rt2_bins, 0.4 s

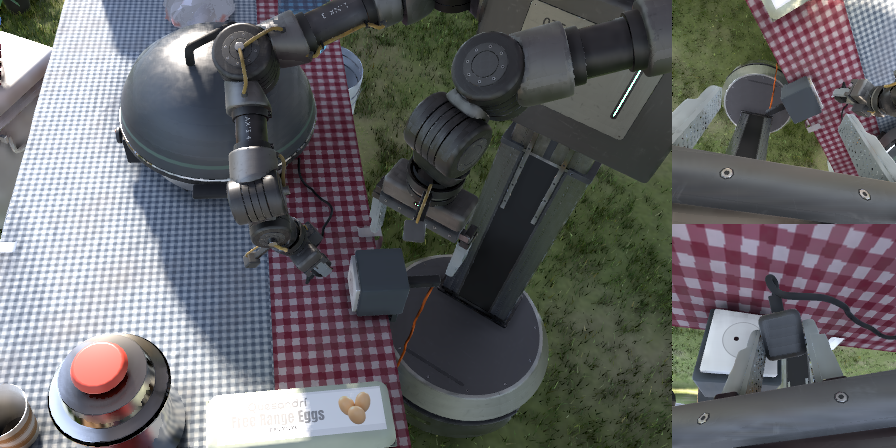R 413 -268 82, -41 28 -87, -41 -91 -10, 35. L 508 -65 428, 0 0 -100, 0 -100 0, 110. Camera 1001 76 1106, -53 -29 -79, -56 83 7

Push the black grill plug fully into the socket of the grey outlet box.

0 140 131 124 148 172 101 197 128 128 128 128 128 128 0
